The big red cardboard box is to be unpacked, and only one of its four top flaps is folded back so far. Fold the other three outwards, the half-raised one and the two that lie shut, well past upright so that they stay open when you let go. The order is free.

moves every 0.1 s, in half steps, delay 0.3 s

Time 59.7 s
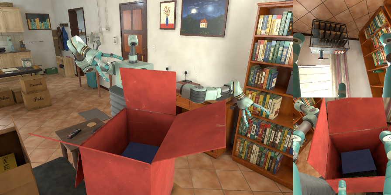C521 R454563505582550474446556437142t500418647i571541647m429541647e401570581 L675651529556579474514522596142t500582647i571459647m429459646e576606521

Re527472503 L511504502502500499500
R500494500497502499500
hold
L499498503
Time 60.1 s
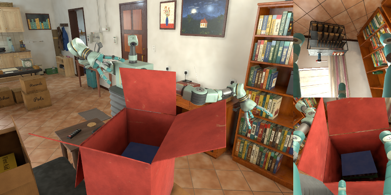C521 R456564501583550475447557437142t500418647i571541647m429541647e406564581 L678653529556579476513520597142t500582647i571459647m429459646e578609524

hold
R500498506
hold
hold
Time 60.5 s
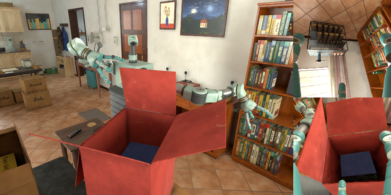C521 R456564501583549474447557437142t500418647i571541647m429541647e406564581 L679653529556579476514520597142t500582647i571459647m429459646e578609524

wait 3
L499498503
hold
hold
L499498503
hold
hold
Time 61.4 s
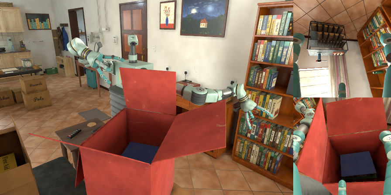C521 R456564501583549474447557437142t500418647i571541647m429541647e406564581 L678654529556579476514520597142t500582647i571459647m429459646e578609524

hold
R501506508e514508497 L499506503e500514500
R501520508e514522497 L499520503e500528500
R500540506e512540498 L499538504e500546500
R500556506e501556497 L499554504e500556500
R500560506e497560499 L501558504e500558500
R501558508e499560498 L501558502e500556500
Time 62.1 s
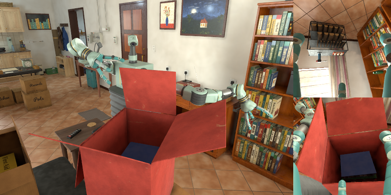C521 R456566501583549474447557437142t500418647i571541647m429541647e406566581 L678656528556579476514520597142t500582647i571459647m429459646e578612524

R501558508e503560497 L499556503e500558500
R501556508e508558497 L499554504e500558500
R503554508e511556496 L499552504e500558500
R502554506e511556496 L499554504e500558500
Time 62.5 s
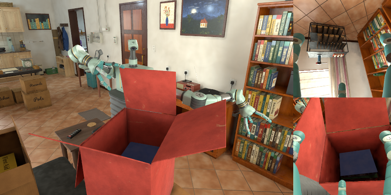C521 R456576501583549474447557437142t500418647i571541647m429541647e404576581 L678665529556579476514520597142t500582647i571459647m429459646e578621524

R502552506e509556497 L501552502e500556500
R502550506e509554497 L501550502e500554500
R501548508e509552497 L499548503e500552500
R501544508e518546496 L499542504e500552500
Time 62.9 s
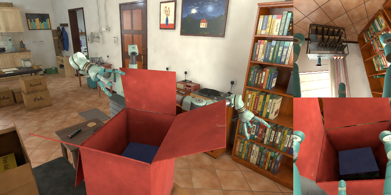C521 R456585501583549474447557437142t500418647i571541647m429541647e404585581 L678674529556579476514520597142t500582647i571459647m429459646e578630524

R500532506e524536496 L499532504e500546500
Re525520498
R502504506
hold
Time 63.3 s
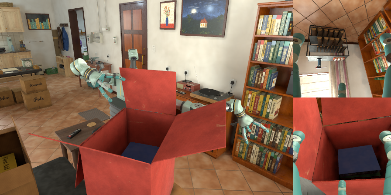C521 R456593501583549474447557437142t500418647i571541647m429541647e405593581 L678682529556579476514520597142t500582647i571459647m429459646e578638524

hold
hold
R507504525
R512506547
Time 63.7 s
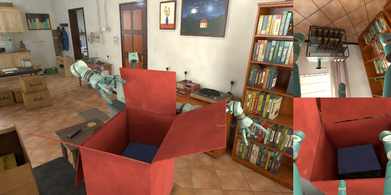C521 R456594501583549474447556437142t500418647i571541647m429541647e407593581 L678684529556579476514520597142t500582647i571459647m429459646e578640524

R519500574498502507500
R523490596498504513500
R527478613498506526500
R533472626497506535500
